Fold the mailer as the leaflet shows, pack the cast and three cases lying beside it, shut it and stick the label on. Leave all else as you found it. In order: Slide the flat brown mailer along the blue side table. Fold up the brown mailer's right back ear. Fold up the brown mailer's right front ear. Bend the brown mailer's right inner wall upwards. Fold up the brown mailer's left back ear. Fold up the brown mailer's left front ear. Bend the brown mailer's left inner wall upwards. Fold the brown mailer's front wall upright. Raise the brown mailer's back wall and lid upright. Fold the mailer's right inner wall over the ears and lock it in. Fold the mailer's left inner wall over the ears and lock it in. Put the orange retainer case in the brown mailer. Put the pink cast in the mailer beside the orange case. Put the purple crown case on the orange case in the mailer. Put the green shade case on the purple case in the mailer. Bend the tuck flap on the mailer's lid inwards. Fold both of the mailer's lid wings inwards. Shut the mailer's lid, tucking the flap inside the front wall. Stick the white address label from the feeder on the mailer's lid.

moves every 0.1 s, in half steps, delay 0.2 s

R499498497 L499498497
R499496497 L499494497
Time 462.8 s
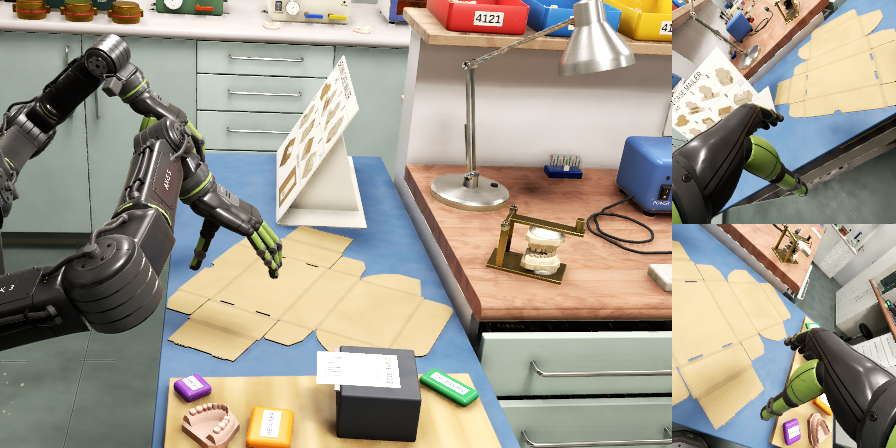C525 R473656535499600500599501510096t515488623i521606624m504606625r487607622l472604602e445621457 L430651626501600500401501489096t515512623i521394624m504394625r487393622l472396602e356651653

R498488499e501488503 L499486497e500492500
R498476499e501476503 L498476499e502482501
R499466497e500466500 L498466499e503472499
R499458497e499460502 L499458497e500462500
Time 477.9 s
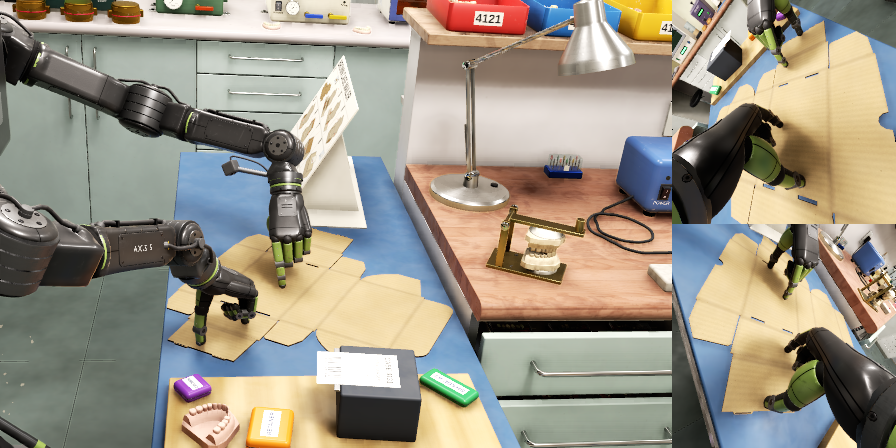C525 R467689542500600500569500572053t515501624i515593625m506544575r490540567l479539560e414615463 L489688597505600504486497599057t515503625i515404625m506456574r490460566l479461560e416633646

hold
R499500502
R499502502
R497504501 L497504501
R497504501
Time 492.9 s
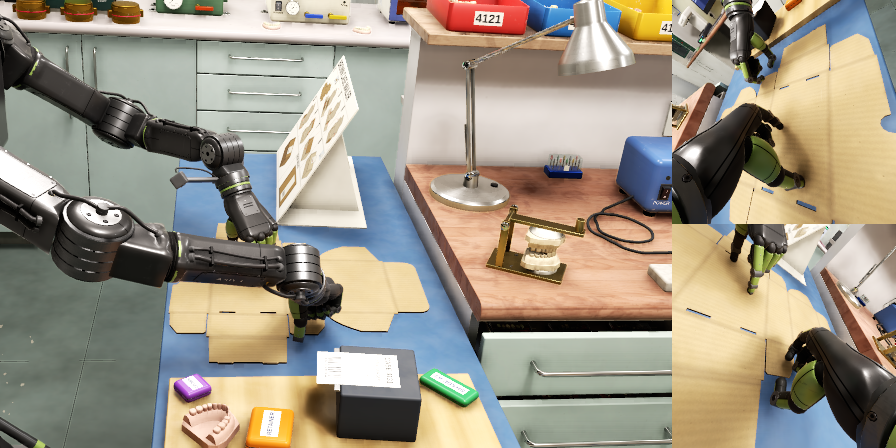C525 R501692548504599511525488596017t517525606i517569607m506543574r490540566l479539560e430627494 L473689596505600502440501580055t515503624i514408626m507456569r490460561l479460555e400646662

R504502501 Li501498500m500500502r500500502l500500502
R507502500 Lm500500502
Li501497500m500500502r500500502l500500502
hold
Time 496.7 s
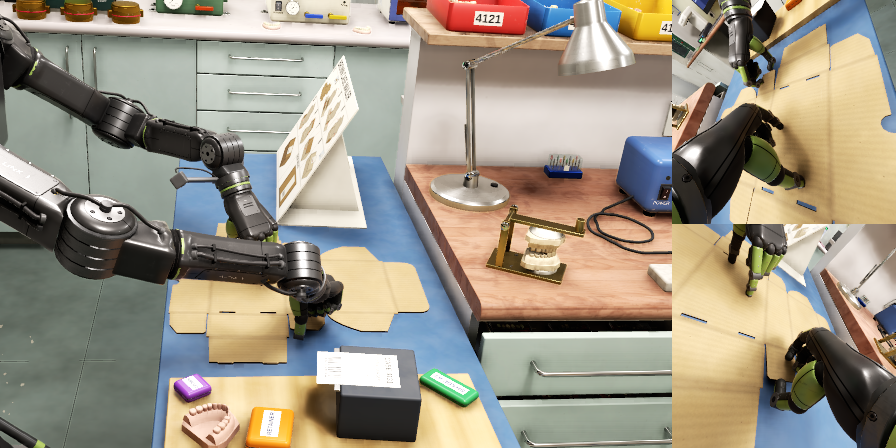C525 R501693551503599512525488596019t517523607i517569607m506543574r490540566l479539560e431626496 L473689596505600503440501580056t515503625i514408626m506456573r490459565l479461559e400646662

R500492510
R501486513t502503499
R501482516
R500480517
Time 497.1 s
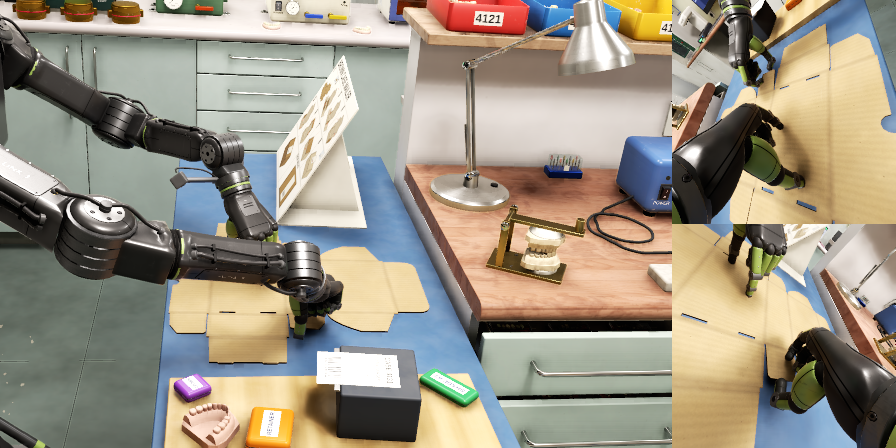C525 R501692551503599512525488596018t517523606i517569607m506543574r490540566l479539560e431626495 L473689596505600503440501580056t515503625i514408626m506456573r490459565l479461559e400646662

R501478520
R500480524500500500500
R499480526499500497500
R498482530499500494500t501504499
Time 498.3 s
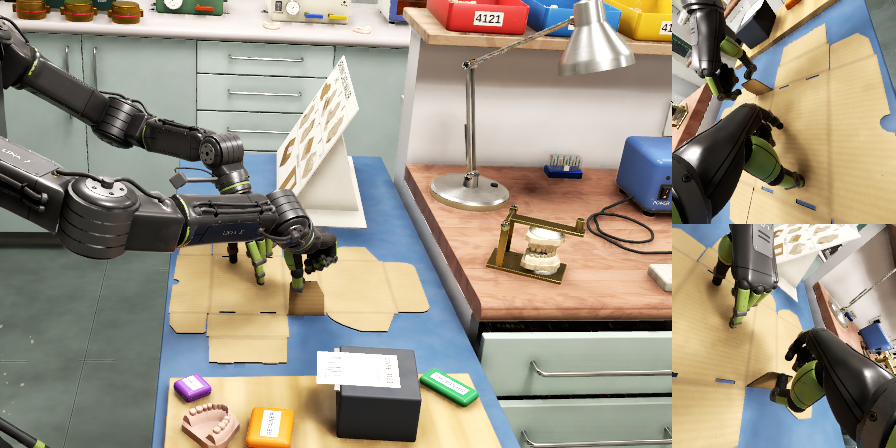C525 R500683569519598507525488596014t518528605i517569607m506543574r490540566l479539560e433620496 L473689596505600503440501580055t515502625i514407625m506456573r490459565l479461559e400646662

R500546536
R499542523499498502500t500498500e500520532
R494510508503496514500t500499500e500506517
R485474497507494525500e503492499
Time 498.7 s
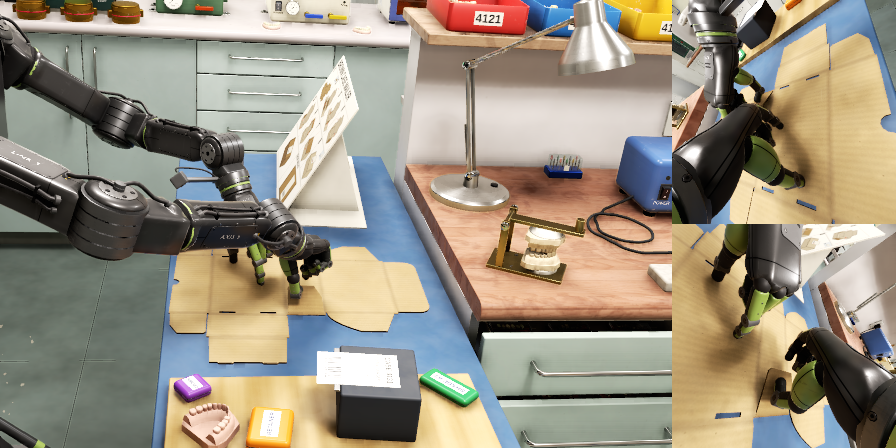C525 R499692578522597506525488596017t517524608i517569607m506543574r490540566l479539560e434624504 L473689596505600503440501580055t515503625i514408626m506456573r490459565l479461559e400646662

R477458487508494527500
R471454475506492523500
R460456463503490514500
R452466450501490506500t501501499
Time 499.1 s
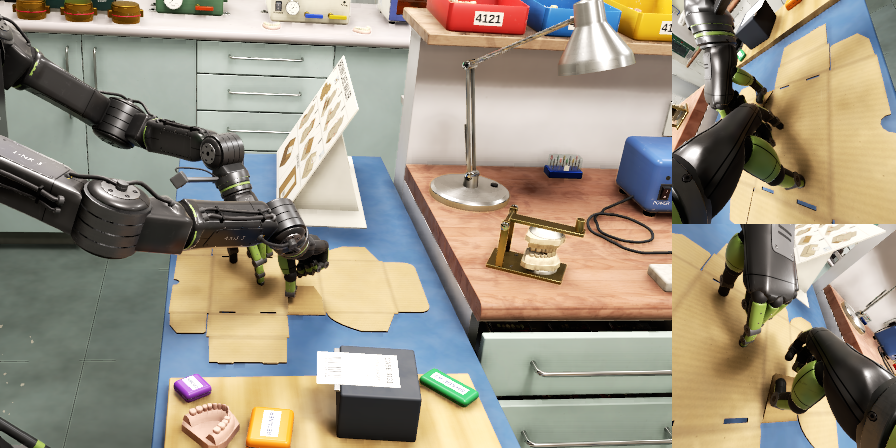C525 R495687577507599511523488597018t516523608i517569607m506543574r490540566l479539560e434622501 L473689596505600503440501580055t515503625i514408626m506456573r490459565l479461559e400646662

R442488443500490500500
R433510442500488500500t500501499
R428524443501486503500e460500427
R427528440501486503500
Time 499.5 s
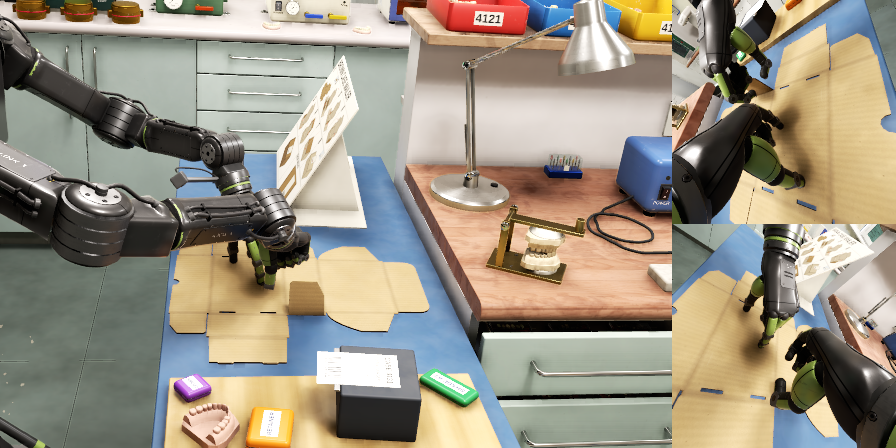C525 R481682565502599512515488598017t517524607i517569607m506543574r490540566l479539560e429620484 L473689596505600503440501580055t515503625i514408626m506456573r490459565l479461559e400646662

R429528441500486500500
R425530439500486500500
R427528440499486502500
R431528445499488502500
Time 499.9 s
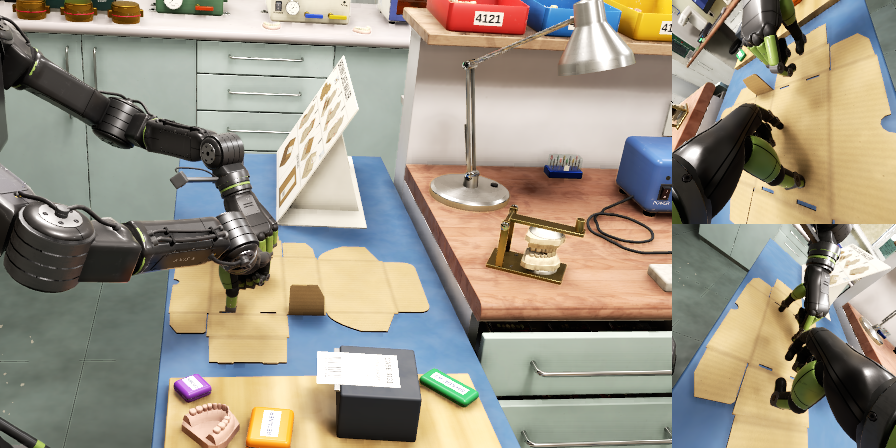C525 R467687554502599512506488599017t517524607i517569607m506543574r490540566l479539560e419621470 L473689596505600503440501580055t515503625i514408626m506456573r490459565l479461559e400646662

R459516467
R488506489501498503500
hold
hold
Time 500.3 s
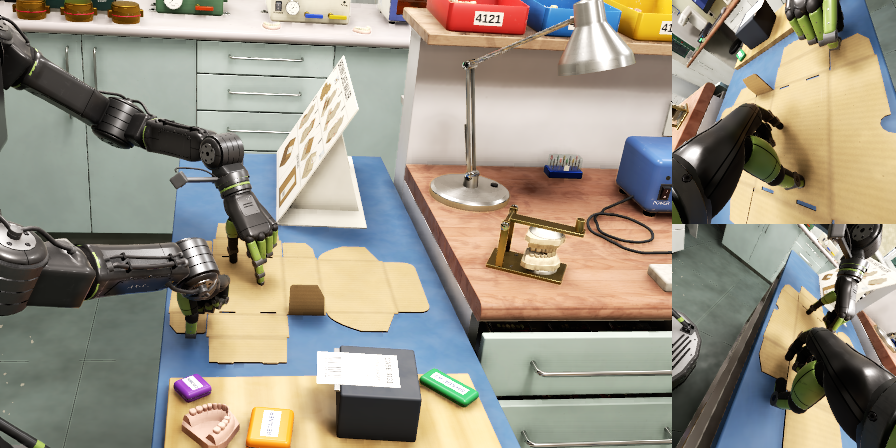C525 R454691545500599512500488599017t517524607i517569607m506543574r490540566l479539560e412621463 L473689596505600503440501580055t514503625i514408626m506456573r490459565l479461559e400646662

L495542507
hold
R503508502
R503520502
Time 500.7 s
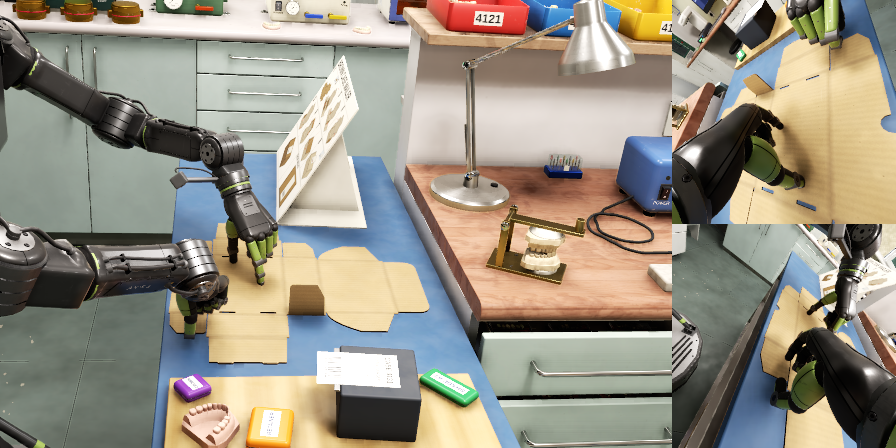C525 R455691545500599512500488599017t517524607i517569607m506543574r490540566l479539560e412622463 L473689596505600503440501580056t515503625i514408626m506456573r490459565l479461559e400646662

R503524502
R503518502e504502505
R503512502
hold
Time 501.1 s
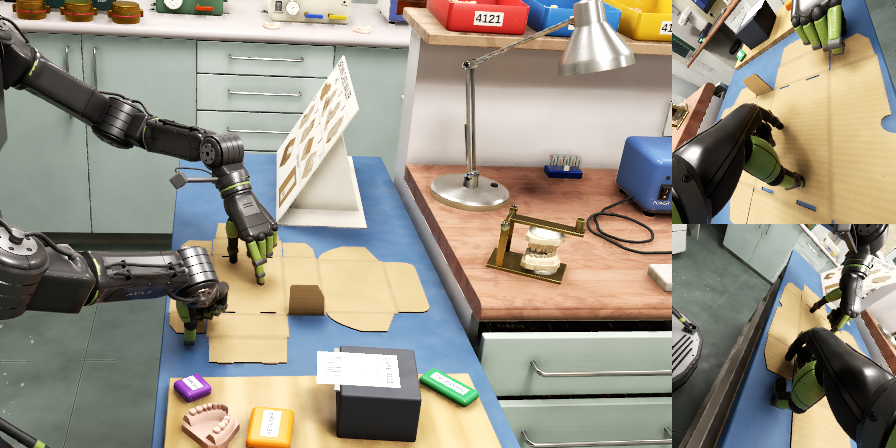C525 R454695545499599512500488599017t517524606i517569607m506543574r490540566l479539560e412623464 L473689596505600503440501580056t515503625i514408626m506456573r490459565l479461559e400646662

hold
R503504507500498500500
R501504513
R500504517t500499501
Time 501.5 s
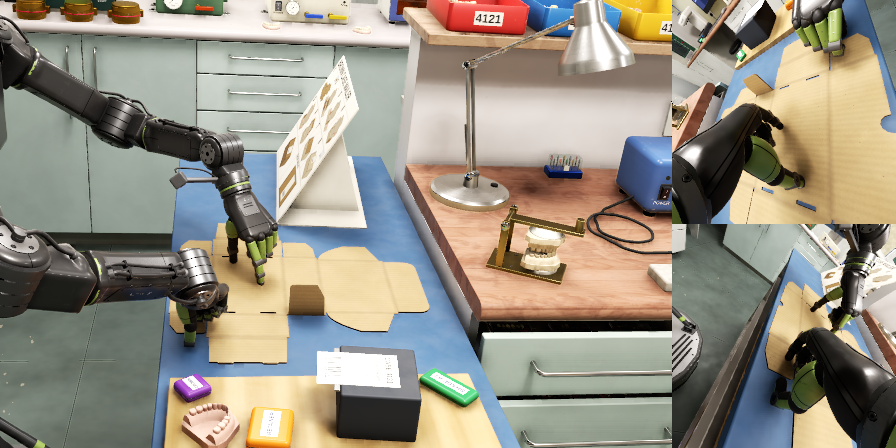C525 R454695546500599512499488599017t517525606i517569607m506543574r490540566l479539560e413623464 L473689596505600503440501580056t515503625i514408626m506456573r490459565l479461559e400646662

R500504517
R502498511t501499501
R502492508
R500488507t501501500
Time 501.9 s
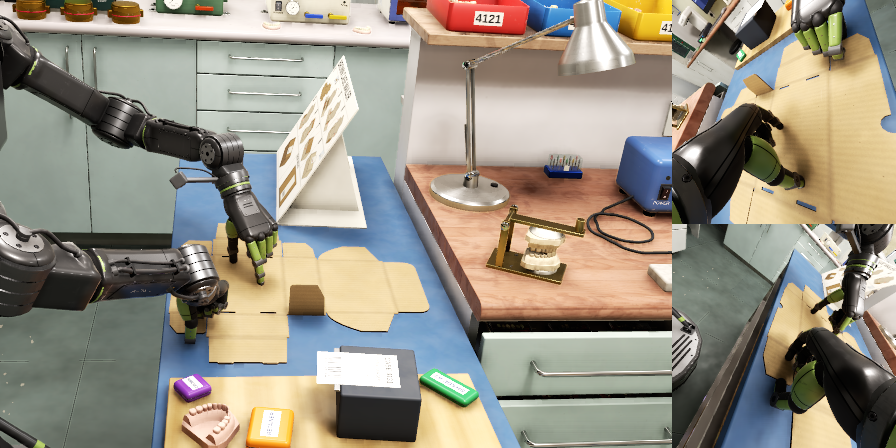C525 R454695547500599512499488599019t517523607i517569607m506543574r490540566l479539560e414623465 L473689595506600503440501580056t514503625i514408626m506456573r490459565l479461559e400646662

R500486507
R499490504t501503499
hold
R501498506t501503498
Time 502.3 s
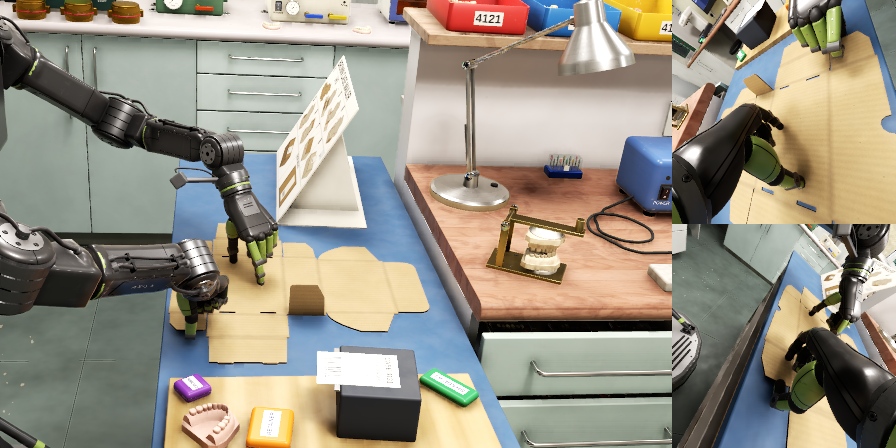C525 R454692548500599512499488599019t517522608i517569607m506543574r490540566l479539560e414622465 L473689595505600503440501580056t515503625i514408626m506456573r490459565l479461559e400646662

Rt501504498
hold
R502494508
R499486512t501505498
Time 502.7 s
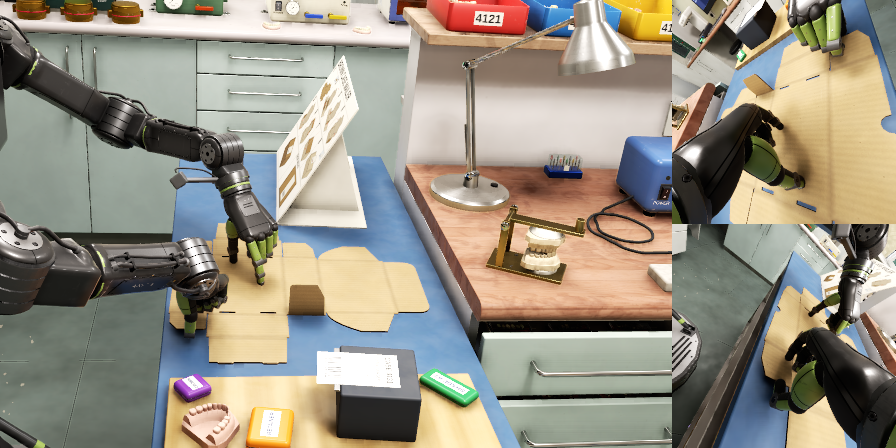C525 R454692548500599512499488599019t517522607i517569607m506543574r490540566l479539560e414622465 L473689595506600503440501580056t515503625i514408626m506456573r490459565l479461559e400646662

R500482514
R499480516
R498480520
R497480522t501506497
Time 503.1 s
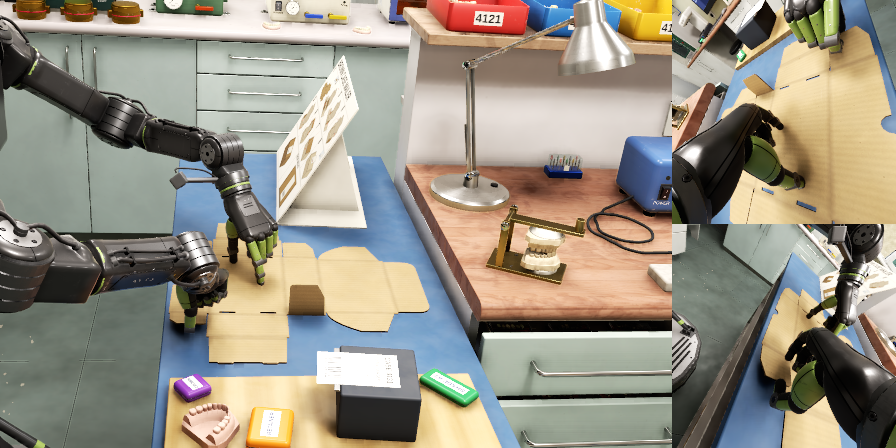C525 R454688549500599512499488599019t517523607i517569607m506543574r490540566l479539560e414620464 L473689595506600503440501580056t515504624i514409626m506456573r490459565l479461559e400646662

R498480528
R497482532
R497484537
R496488541t501503501e521492519
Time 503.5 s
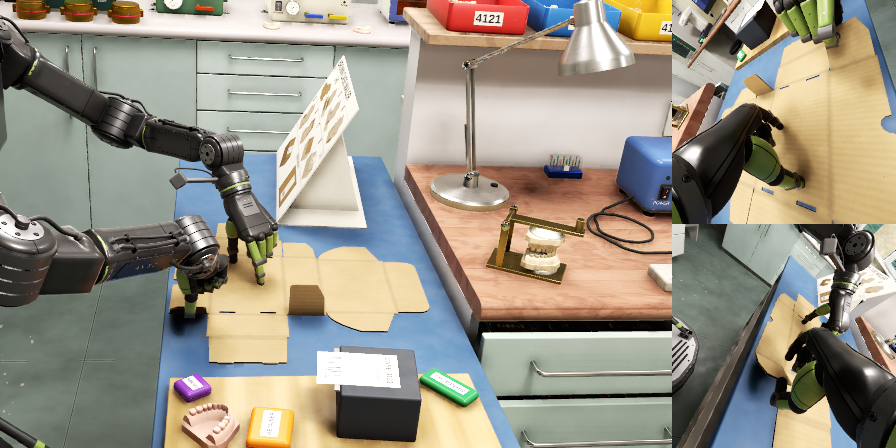C525 R454684552500599512499488599016t517526604i517569607m506543574r490540566l479539560e415619465 L473689595506600503440501580056t514503625i514408626m506456573r490459565l479461559e400646662

R496496548t501502502e525494524
R495506553t501500504
R495520557
R496532555t501496506
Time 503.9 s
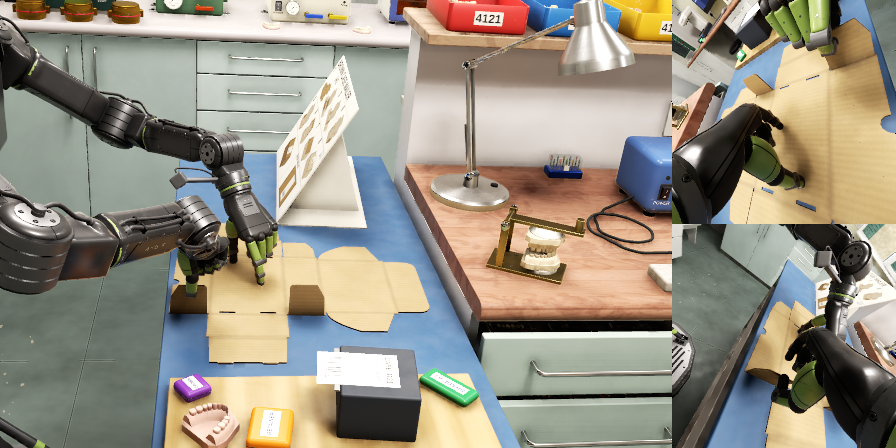C525 R453681563500599513499487599010t517531602i517569607m506543574r490540566l479539560e420617470 L473689596505600503440501580056t514503625i514408625m506456573r490459565l479461559e400647662

R497540551t500494504
R499540548t500496502
R500546536t500496501
R503540524500502500500
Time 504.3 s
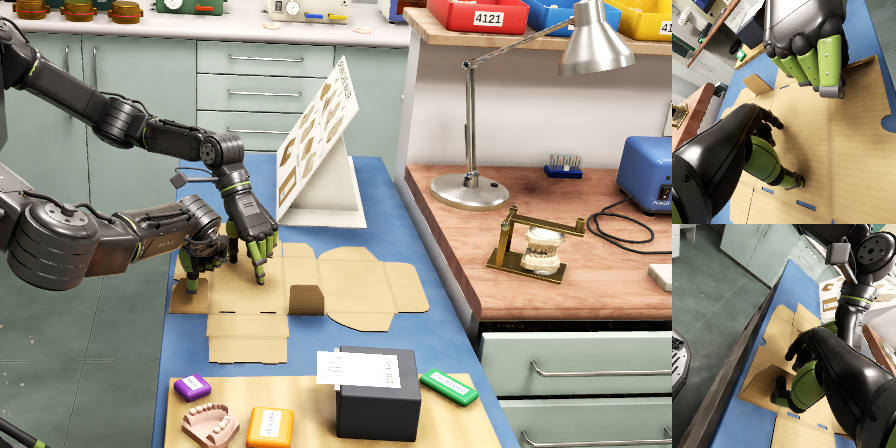C525 R451689574500599512499488599017t517524608i517569607m506543574r490540566l479539560e425622478 L473689596505600503440501580056t515503625i514408626m506456573r490459565l479461559e400647662

R519498508500504500500t500499500e508494510
R538454494500506500500e508472498
R560440480500508500500t499500500e504470491
R567452466500508500500e501478488
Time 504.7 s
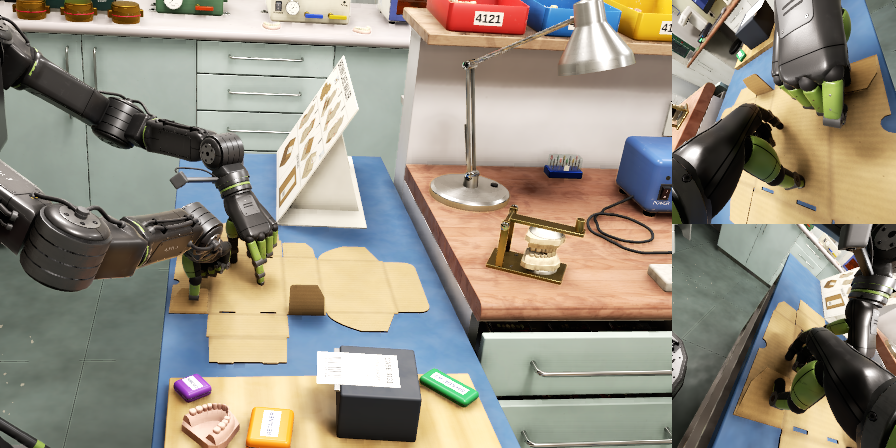C525 R456686575500599512502488599018t518523608i517569607m506543574r490540566l479539560e426622481 L473689596505600503440501580056t515503625i514408626m506456573r490459565l479461559e400646662

R564468452502508501500t500501499e494486481
R555482441502508501500t500501499
R550496427500508500500
R543506420
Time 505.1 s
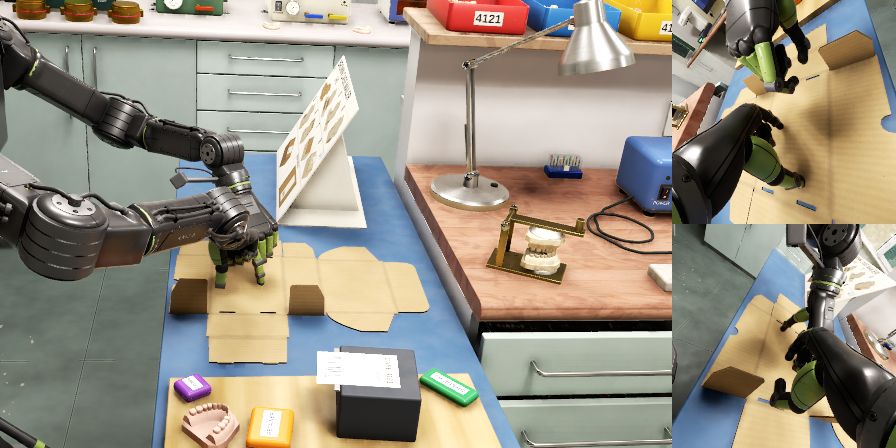C525 R468680566501599513508487599018t517524607i517569607m506543574r490540566l479539560e425618478 L473689596505600503440501580056t515503625i514408626m506456573r490459565l479461559e400647662

R539508418500504500500
R538508420500504500500
R532520418500504500500e481502478
R524532412
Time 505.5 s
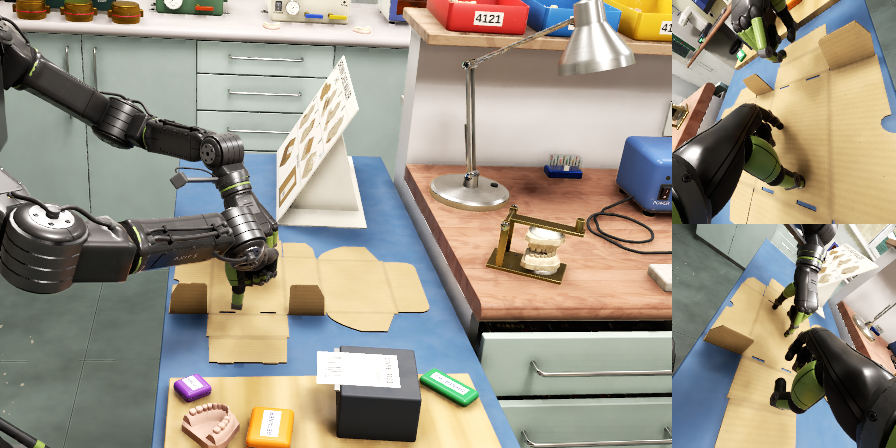C525 R476681548501599513511487599018t517524607i517569607m506543574r490540566l479539560e421620472 L473689596505600503440501580056t515503625i514408626m506456573r490459565l479461559e400647662

R515546411
R509550416
R505534447
R502512482
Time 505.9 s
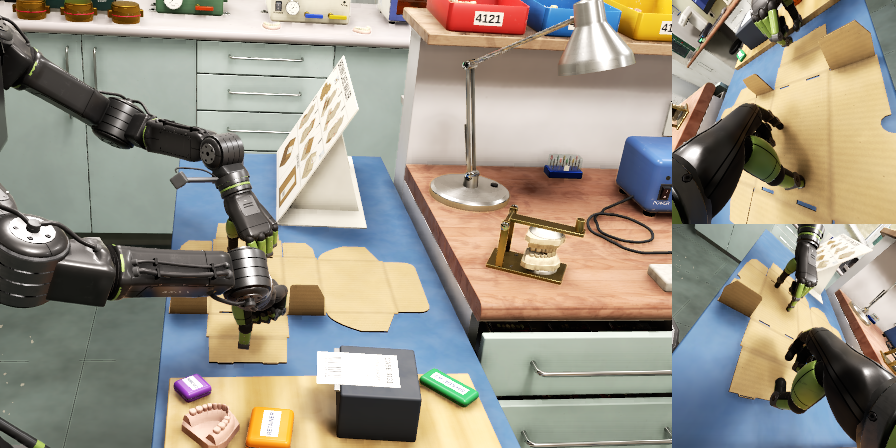C525 R479691528501599513512487598018t517524607i517569607m506543574r490540566l479539560e416623468 L473689596505600503440501580056t515503625i514408626m506456573r490459565l479461559e400647662

hold
hold
hold
hold
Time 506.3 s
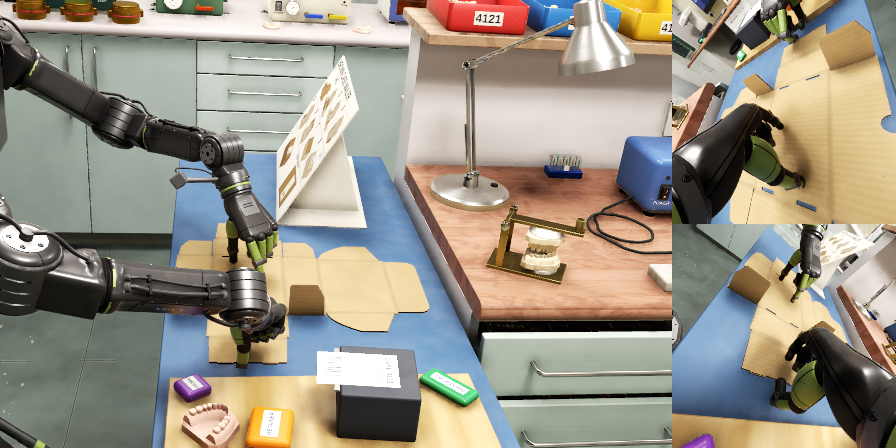C525 R479691527502599512512487599018t517524607i517569607m506543574r490540566l479539560e415624467 L473689596505600503440501580056t515503625i514408626m506456573r490459565l479461559e400647662

R504514498
R505524493
R502524494
R501516498
R502510501
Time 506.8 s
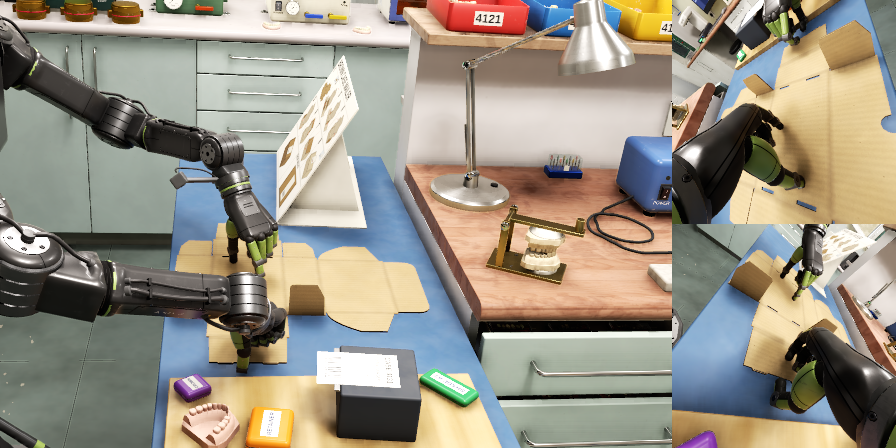C525 R479694526502599512512487599018t517524607i517569607m506543574r490540566l479539560e415625468 L473689596505600503440501580056t515503625i514408626m506456573r490459565l479461559e400647662

hold
hold
R502506508
R503504514
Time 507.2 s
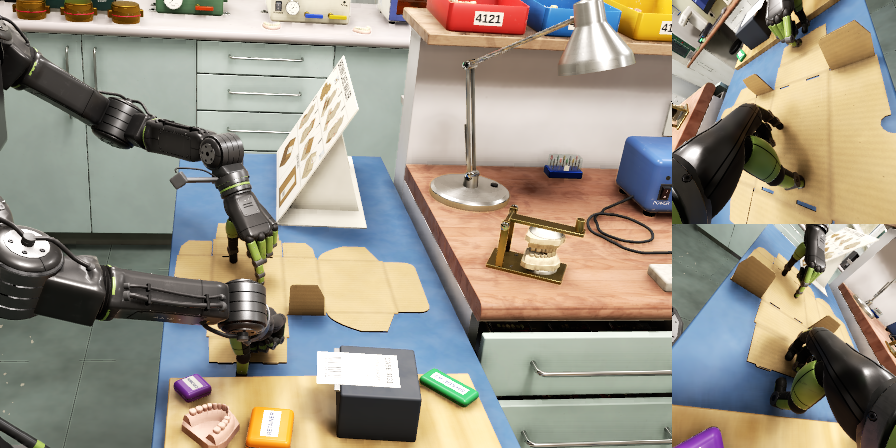C525 R479695526502599512512488599017t517524606i517569607m506543574r490540566l479539560e415626468 L473689596505600503440501580056t515503625i514408626m506456573r490459565l479461559e400647662

R502504518
R500504517t500500501
R499498512e504492501
R500492507
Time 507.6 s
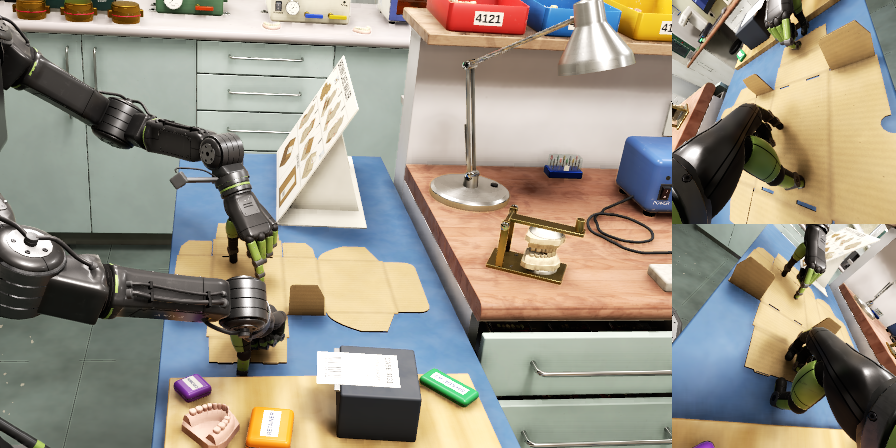C525 R479695528502599512512488599018t517524606i517569607m506543574r490540566l479539560e416626469 L473689596505600503440501580056t515503625i514408626m506456573r490459565l479461559e400647662

R501486506
R502484504
hold
hold
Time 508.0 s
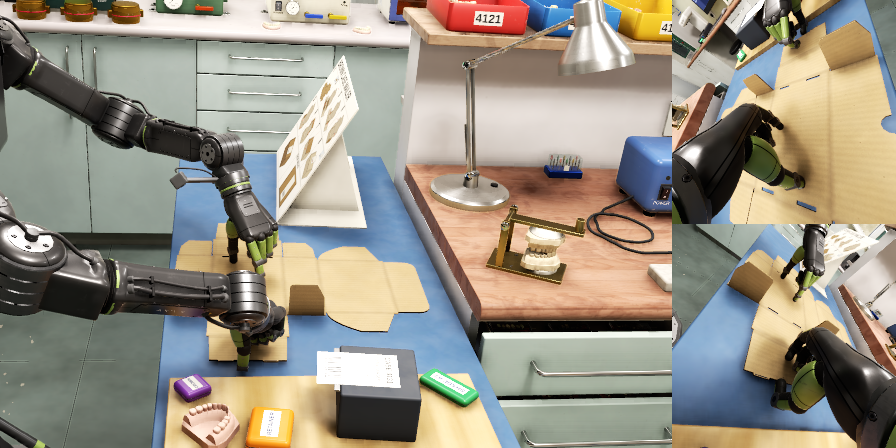C525 R479693529502599512512488599018t516523607i517569607m506543574r490540566l479539560e416624468 L473689595505600503440501580056t515504625i514408626m506456573r490459565l479461559e400647662

hold
R499486512t502502498
R500470522
R498464530
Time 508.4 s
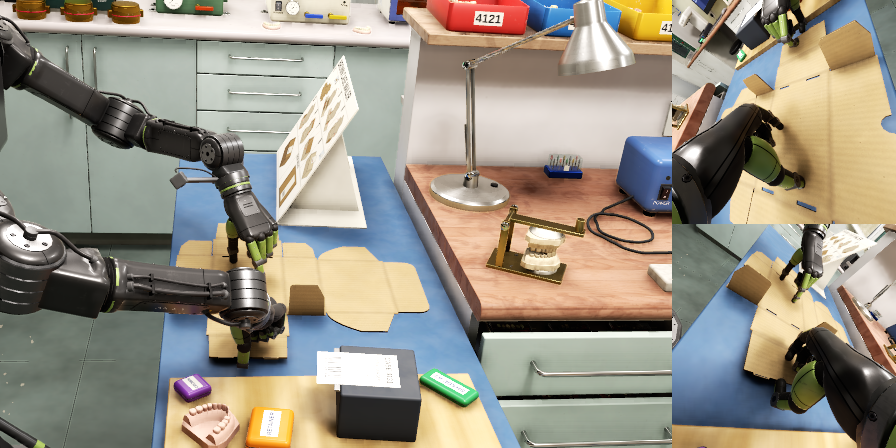C525 R479691529502599512512488599019t516523608i517569607m506543574r490540566l479539560e416623468 L473689595505600503440501580056t515504624i514409626m506456573r490459565l479461559e400646662

R497466539t502503498
R496472548
R494480554
R494494561
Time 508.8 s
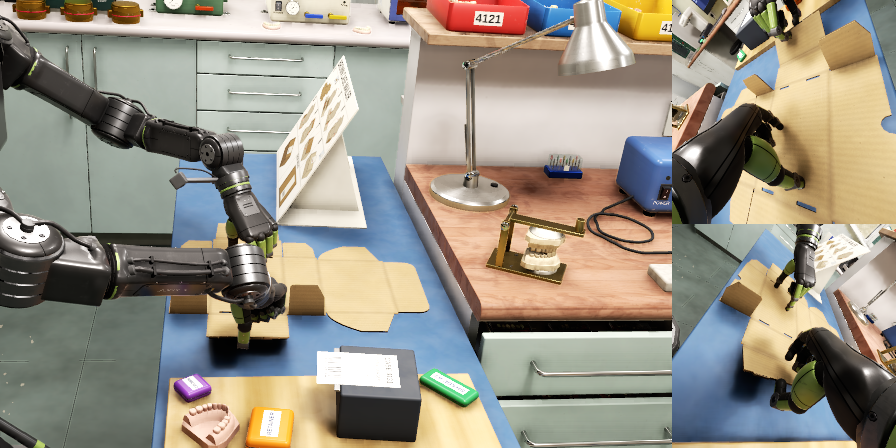C525 R478683534502599512512488598018t517523605i517569607m506543574r490540566l479539560e417620467 L473689595506600503440501580056t514504624i514409626m506456573r490459565l479461559e400647662

R493506563t502502500
R495516564e521502526
R494524566t501499504
R494534561t501496505
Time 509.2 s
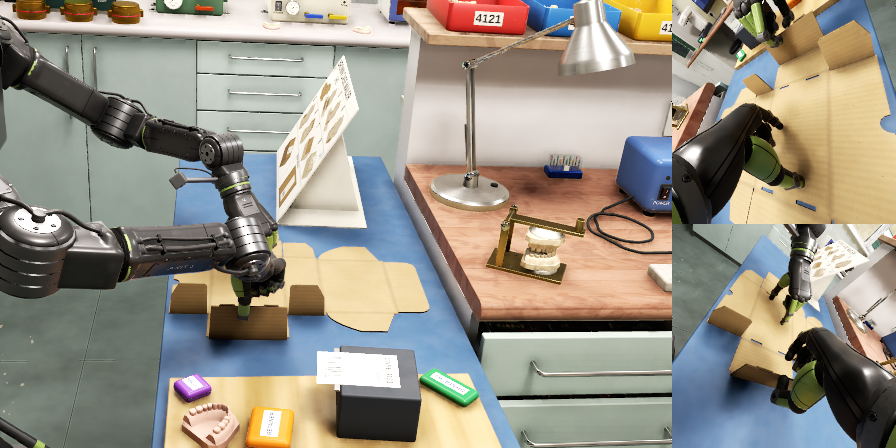C525 R477680546502599513512487598013t517529601i517569607m506543574r490540566l479539560e421619471 L473689596505600503440501580056t514503625i514408625m506456573r490459565l479461559e400646662

R496536558t500497504
R498542545t500497503
R500540536
R498506545
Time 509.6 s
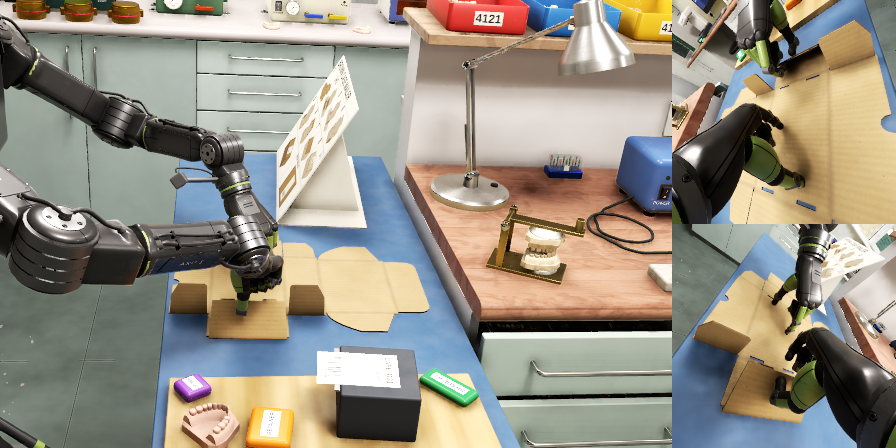C525 R476688558501599512512488599017t518524607i517569607m506543574r490540566l479539560e424623478 L473689596505600503440501580056t515503625i514408626m506456573r490459565l479461559e400646662

R497462554t500499501e523478523
R499428543e522456510
R500414524t499500500
R500410514t499501499
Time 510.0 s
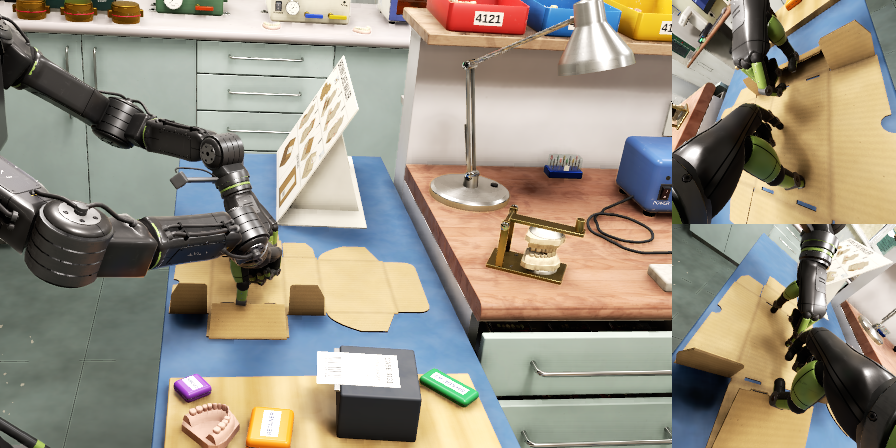C525 R475680568502599512512488599019t518523608i517569607m506543574r490540566l479539560e428620482 L473689596505600503440501580056t515503625i514408626m506456573r490459565l479461559e400646662

R502416511
R503448507499500502500
R503482502t500501499
hold
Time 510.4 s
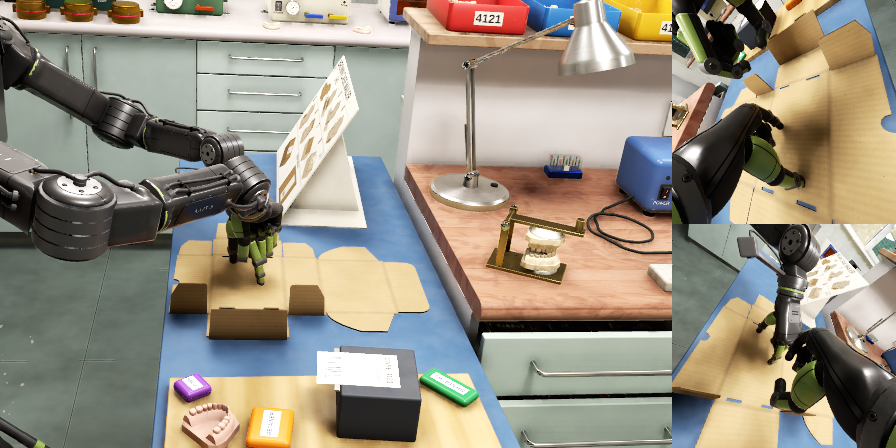C525 R475666570502599512512488599018t517524607i517569607m506543574r490540566l479539560e429612482 L473689596505600503440501580056t515503625i514408626m506456573r490459565l479461559e400646662

hold
Ri500501501
Rt501498504i499504506m500500504r500500501
Rt501488513i499515515m499503521r500498512l500499504
Rt501476517i501528516m498525542r498508537l500500525
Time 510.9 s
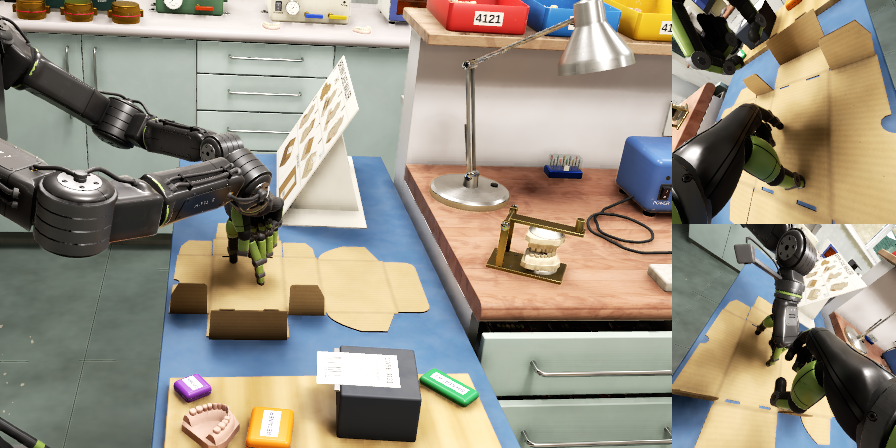C525 R475666570501599512512488599020t517523609i516572612m506543577r490540567l479539560e429612482 L473689596505600503440501580056t515503625i514408626m506456573r490459565l479461559e400647662

Rt498471513i503530509m498549544r497539553l497523546
Rt500475504i505519502m499557528r495565541l492558540
Rt498486499i504508499m500534510r499551519l493558519
Rm500519500r501527501l496539498
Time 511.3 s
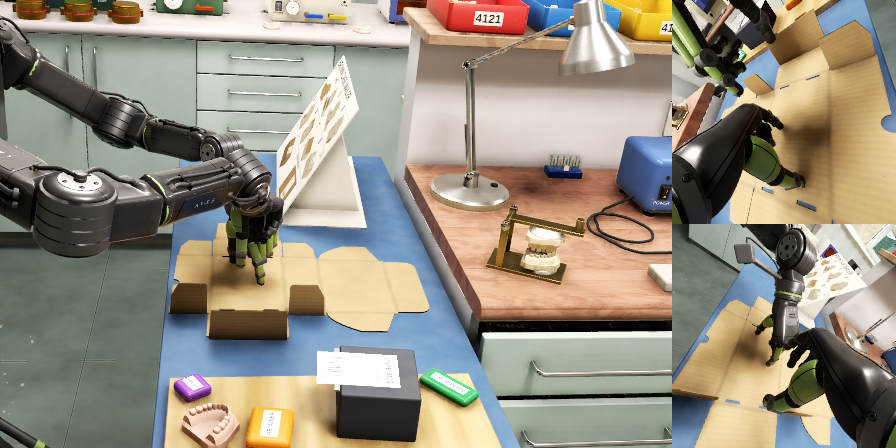C525 R475666570501599512512488599086t517494625i519604625m504587625r487573621l476560607e429612482 L473689596505600503440501580056t515503625i514408626m506456573r490459565l479461559e400646662

Rm500508500r501513498l499517493
Rt499499500l500509496
Rm500502500
R502500501500502500500t500508501i500496501m500496499r500496500l500499501 L493538507
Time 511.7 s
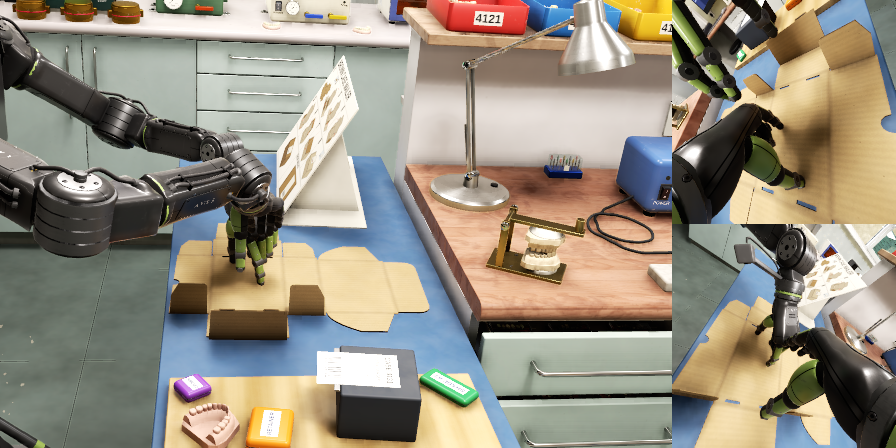C525 R475666570501599512512488599096t515488623i521606624m504606626r487606622l472602603e429612482 L473689596505600503440501580056t515503625i514408626m506456573r490459565l479461559e400646662

R500504510496512502500t500505501i500495501 L490508510
R499508519491524503500t500506501i500493501m500495500l500497502e511472512 L491472513
R496508524489528502500i500498500m500499500r500495500l500496502 L500452522501506503500
R491504523492526502500t500509502i500497501m500497501 L507450536493514500500t500501500i500499500m500500502r500500501l500500501
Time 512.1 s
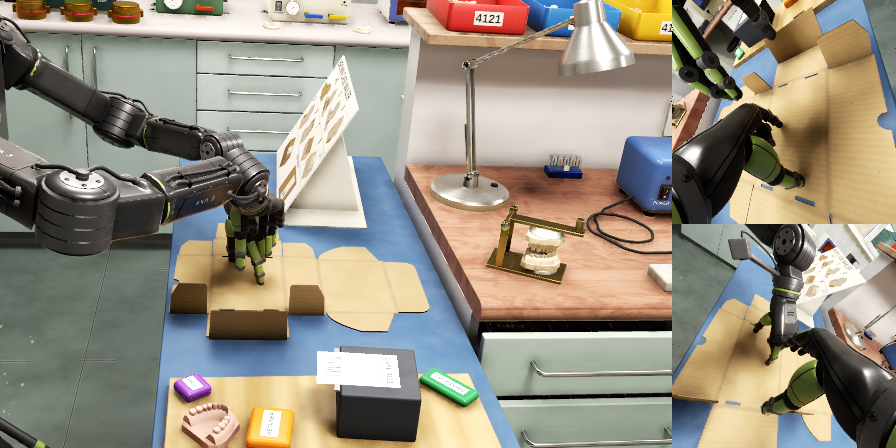C525 R475667572501600509521491597092t515494624i521600625m504602625r487602622l472601604e430609483 L472687597502600505440498580057t515502625i515404625m506456573r490459565l479461559e401645663

R486508520492522502500t500501500i500499500m500496500r500498500l500498501 L511468551488524499500i500499500
R490510518492520502500t500507501i500496500m500497500r500499500 L518484558487530498500m500500501
R494512515493518503500t500514501i500492501m500496500 L525496563483530496500
R498512513493516503500t500497499i500501499m500499500 L524498560483530496500
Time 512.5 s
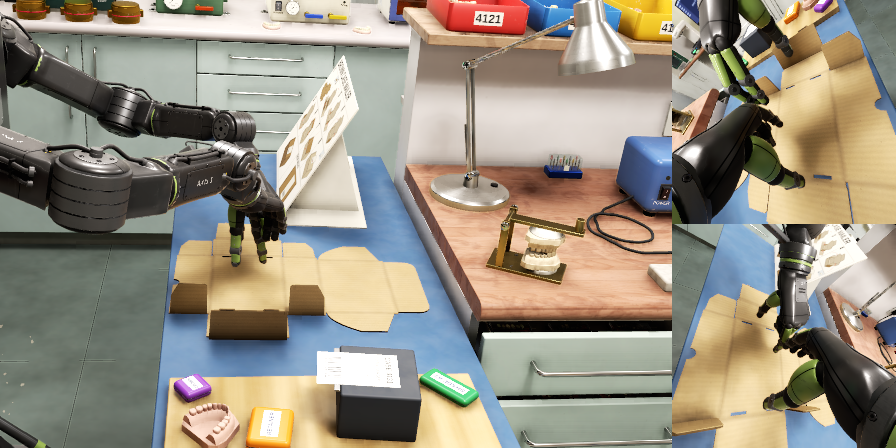C525 R474669576501600502537498593084t515499625i521596626m504598625r487599622l472598605e432605486 L475680606503600497453504588058t515503625i515403625m506456574r490459566l479461560e400641668

R497508508496512502500i500503499 L514498539489520498500
Rm500501500
hold
Rt500499500 L497498498
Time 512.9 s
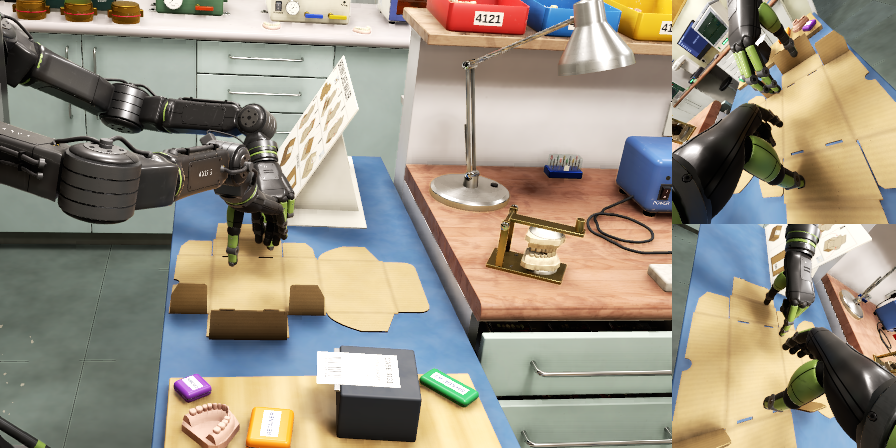C525 R474671578499600499545501589085t515497624i521597625m504597625r487598622l472598605e434604489 L479680615504599488466513593058t515503625i515403625m506456574r490459566l479461560e401640669

L497500501500500500500
hold
R497500501 L498498499
R494498498
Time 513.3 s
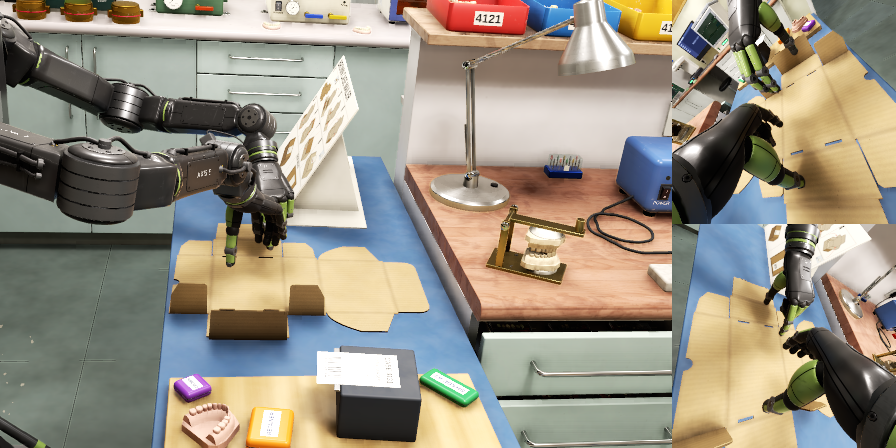C525 R474671577499600499545501589086t515496624i521597625m504597625r487598622l472598605e434604489 L479680615504599488466512593058t515503625i515403625m506456574r490459566l479461560e401640669

hold
hold
hold
R497508501 L505500506t501494500i500507499
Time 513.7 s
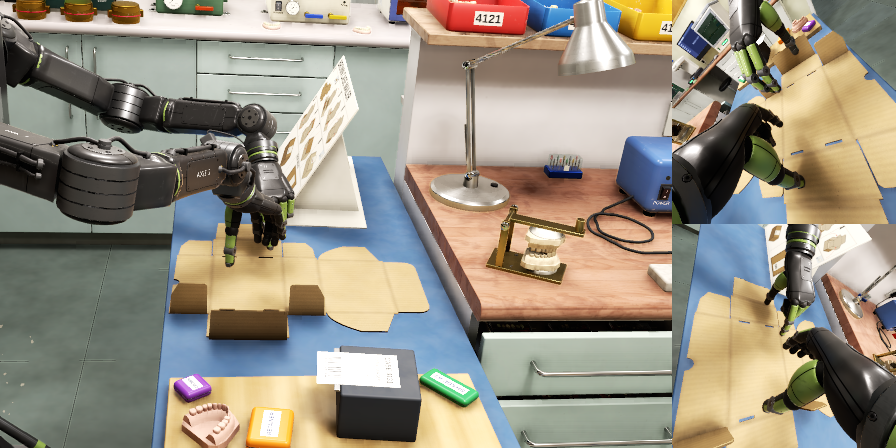C525 R473671577499600499545501589086t515496624i521597625m504597625r487598622l472598605e433604488 L479680615504599488466512593058t515503625i515403625m506456574r490459566l479461560e401640669

R497518501 L514502512500498500500t501491495i500512491
R497524501 L519502515500496500500t500490493i500512489
R498520499 L519502515t500490487i501511484
R498520499 L517502514500496500500t500489485i501510489
R497522501e503506509 L517502514t501488489i501510494
